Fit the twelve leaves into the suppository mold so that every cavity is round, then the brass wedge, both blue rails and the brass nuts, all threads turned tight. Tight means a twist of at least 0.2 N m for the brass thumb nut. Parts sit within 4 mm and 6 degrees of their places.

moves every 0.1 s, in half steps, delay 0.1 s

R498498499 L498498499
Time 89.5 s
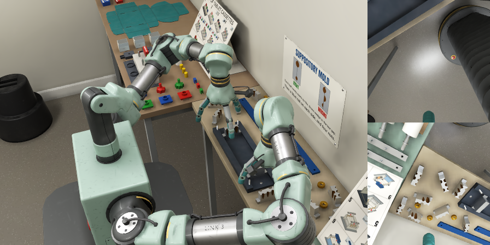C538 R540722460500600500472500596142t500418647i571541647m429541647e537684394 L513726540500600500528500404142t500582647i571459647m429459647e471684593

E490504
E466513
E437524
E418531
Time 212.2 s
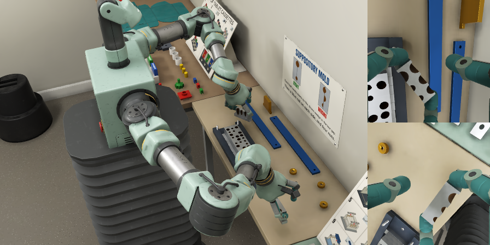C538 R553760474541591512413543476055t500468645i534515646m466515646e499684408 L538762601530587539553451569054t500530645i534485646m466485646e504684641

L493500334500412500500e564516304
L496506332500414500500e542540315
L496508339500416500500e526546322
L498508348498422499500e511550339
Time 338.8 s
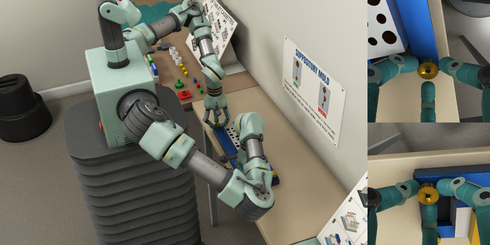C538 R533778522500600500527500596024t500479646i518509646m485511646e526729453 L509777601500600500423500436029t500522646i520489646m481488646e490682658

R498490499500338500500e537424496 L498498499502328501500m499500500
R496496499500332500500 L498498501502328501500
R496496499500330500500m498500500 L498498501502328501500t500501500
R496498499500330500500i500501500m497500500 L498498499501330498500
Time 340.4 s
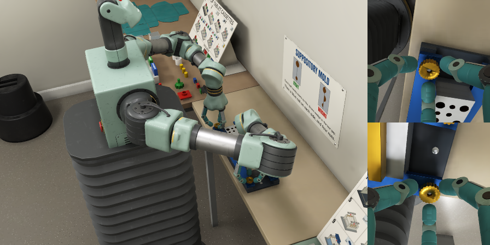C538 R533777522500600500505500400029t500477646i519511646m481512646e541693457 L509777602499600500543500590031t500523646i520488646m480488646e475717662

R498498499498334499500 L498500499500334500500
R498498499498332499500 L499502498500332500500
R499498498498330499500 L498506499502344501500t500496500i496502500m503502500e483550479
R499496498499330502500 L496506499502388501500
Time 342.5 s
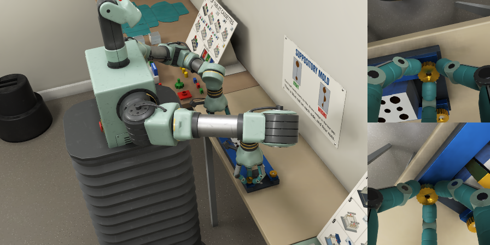C538 R533778522500600500598500521021t500481647i515508646m485510646e544682464 L509778601500600501463499593021t500518646i515490646m483491646e473722661

R496498499501670498500 L498496499498670501500
R496498499501670498500t500508497i491495496m509492496 L498496499499670502500e528434512
R496496499501670498500t500508496i490494495m510492494 L498496499500670500500t500492497i491506496m510503496
R498496501500672500500 L496498499500670500500
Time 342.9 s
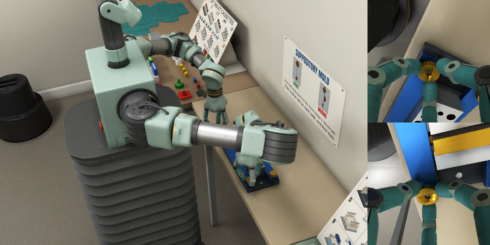C538 R533778522500600500578500437020t500481646i514509646m484510647e542691458 L510778602500600500549500587021t500518646i515491646m483492646e477713663

R498498501500672500500m510491494 L496496499500670500500
R498496501500672500500 L496496499500672500500
R498496501501670498500t500507497 L496498499500672500500
R498496501501670498500 L496498499499672502500
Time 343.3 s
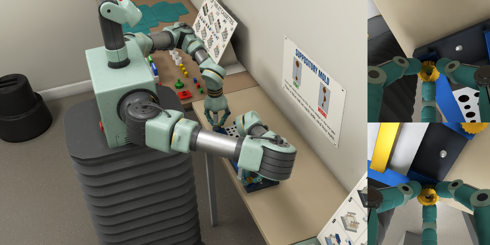C538 R533778522500600499510500401020t500482646i514509646m484510646e540697456 L510778601500600500596500528021t500518646i516491646m484491646e479706663

R497496503501670498500 L496498499499670502500
R497496503501672498500 L496496499499670502500
R497496503501670498500 L496496501500670500500
R499496504501666498500 L496496501500666500500
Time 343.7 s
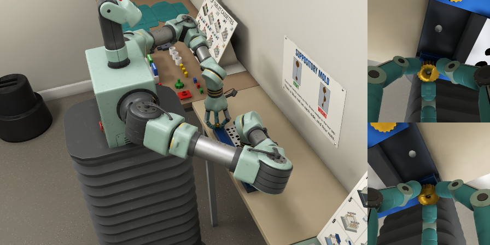C538 R533778521500600500429499430020t500481646i515509646m484510646e537706453 L510778601500600500582500442021t500518646i516491646m484491646e483698663

R499496504501662498500 L496498501500662500500
R499496504501662498500 L496498501500662500500
R499496502501666498500 L496496501499666502500t500492496i490507495
R501496502501668498500 L496496501499668502500
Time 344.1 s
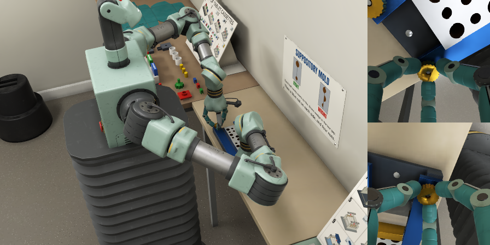C538 R532778522500600500400500508020t500481646i515509646m485510646e534714452 L510778601500600500509500400021t500518646i516491646m484490646e487690661

R501496502501670498500i489494494m509490494 L498496501499670502500
R501496502501670498500 L498496501500670500500
R502496501501672498500m507489495 L498496501500670500500
R502496501501672498500 L498496501500670500500
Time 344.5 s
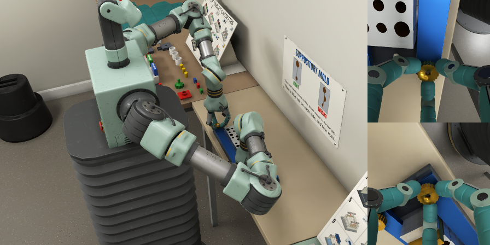C538 R532778522500600500443500582020t500481646i515508646m485510646e530723452 L509778601500600500429500430021t500518646i516491647m485490646e491681657

R500496500500664500500t500506498i491496496m506493497e481538509 L498496501500664500500t500494498i492505496m506504497
R500494500500622500500t500502499i497498499m502498499 L498496499500622500500t500498499i497502499m502501499
R500492500500566500500t500499500i501500500m500501500 L498494499500566500500t500501500i501500500m500499500e507484490
R500490500501482498500t500498500i502501500m498501500 L498490499500482500500t500502500i502499500m499499500
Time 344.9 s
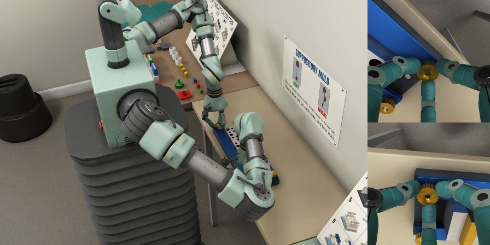C538 R533778522500600500529500596022t500480646i516509647m484510646e526730453 L509778601500600500401500512022t500518646i516490647m484490646e495673652

R500488500501412498500t500497500i502502500m497501500e530446496 L498488499500414500500t500502500i503499500m498498500
R498488499500364500500i501501499e539428494 L496490499500364500500
R498492499500342500500 L498492501500342500500
R496494501500334500500t500501500 L498496501500332500500t500501500m499500500
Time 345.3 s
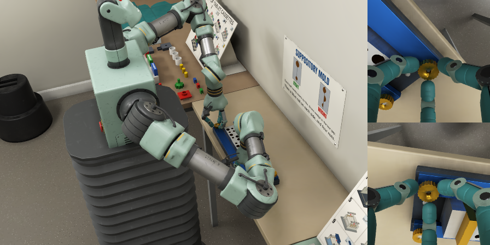C538 R533777522501600500500500600027t500478647i518510647m482511646e529724452 L510777601500600500401500483027t500521646i519489647m482488646e493676655

R498496499500332500500i501500500 L498496501500330500500t500502500
R498496499500330500500t500501500i502501501m499500500 L498498499500330500500m499500500
R498498499498330499500t500499500 L498498499500330500500
R498498499500330500500m499500500 L498498499500330500500
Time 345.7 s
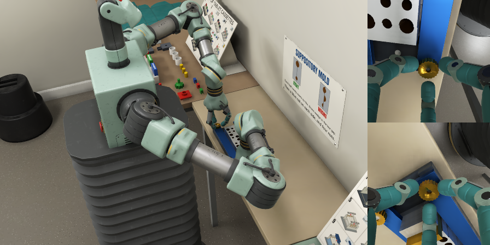C538 R533777522500600500423500564027t500478646i518510646m482512646e533715452 L509777601500600500450500413029t500522646i519489647m481488646e488685660

R496498499500330500500m499500500 L498498501500328500500
R498496499500328500500 L498498501500328500500
R498496499500328500500 L498498501502328501500
R498496499498328499500 L496498499502328501500e482552505
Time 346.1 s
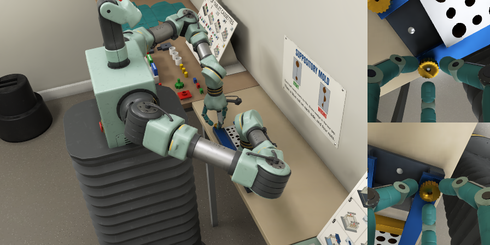C538 R533777522500600500405500469030t500477647i520511647m480512647e537704453 L510777601499600499547500412029t500523646i519489647m481488646e483696663

R498498499498330499500 L496498499502330501500
R498498499500330500500e519440522 L498498499502330499500
R498498499500330500500 L498498499501330498500
R498496499500334500500e513450518 L498498499501334498500
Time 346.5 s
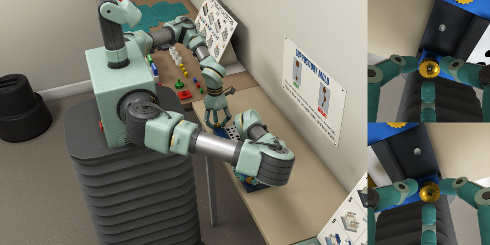C538 R533777522500600500454500411030t500477647i520511647m480512647e539698455 L509777602499600500595501470029t500523646i519489647m481488646e481702664

R498498499500338500500 L496498499500338500500
R496498499500338500500 L498498499500338500500
R498498499500336500500 L498498499500334500500
R498496499498332499500 L498498499500332500500
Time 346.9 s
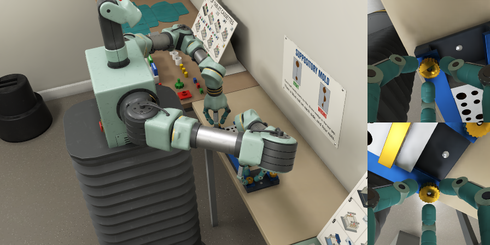C538 R533777522500600500538500408030t500477647i520511647m480512647e541691458 L509777601500600500585500553029t500523646i519489647m481488646e478710663

R498496499498330499500 L498498499500330500500
R498496499498330499500 L498498499500330500500
R498498499499330502500 L498498499502328501500
R499500498499330502500 L498502499502328501500
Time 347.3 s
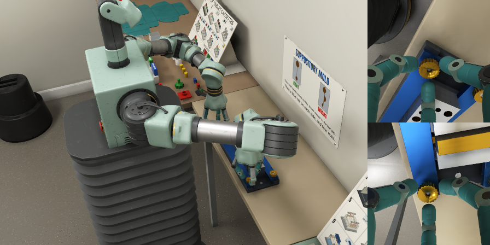C538 R533777522501600500598499482030t500477647i520511647m480512647e544681464 L510777601500600500501500600029t500523646i519489647m481488646e473721661

R499504498500332500500t500502500i497499500m502499500 L498504499500332500500t500498500i497502499m501501500
R499506498500368500500t500505500i495498500m504497500 L496506499500370500500t500496500i495503499m503503500
R498506499i496497500 L498506499500418500500
R498504499500462500500t500505500i495497500m504497500e502500509 Lt500496500i496502500m504502500
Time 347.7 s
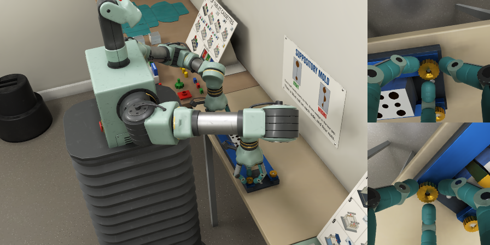C538 R533777522500600500584500553026t500479647i518510647m482511647e544675468 L510777601500600500433500574026t500521646i517490646m481489646e471728659

Rt500501499i499499499m501500499 L498502499t500496500i501499500m499500500
Rt500505498i495497497m505497497 Lt500499500i497501499m502502499
Rt500508496i491495495m510495495 Lt500496498i493504496m506505497
Rt500510496i489493495m511494495 Lt500494496i488507494m511507494
